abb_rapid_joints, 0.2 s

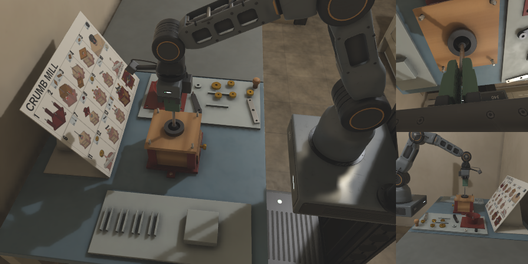R joints -5 21 95 0 63 5, 523 45 199, 1 1 -100, 0 -100 -1, 6. Torso joints 520. Base. Camera 398 614 782, 7 -64 -77, -99 -12 2
MoveAbsJ [-5.4,21.0,95.3,0.3,63.3,5.2], vmax, fine, tool0;
g_MoveTo 6.2;
Set_torso [520.4];
Set_base [0.0,0.0,0.0];

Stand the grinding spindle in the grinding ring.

MoveAbsJ [-5.4,21.5,96.0,0.3,62.1,5.2], vmax, fine, tool0;
g_MoveTo 0.0;
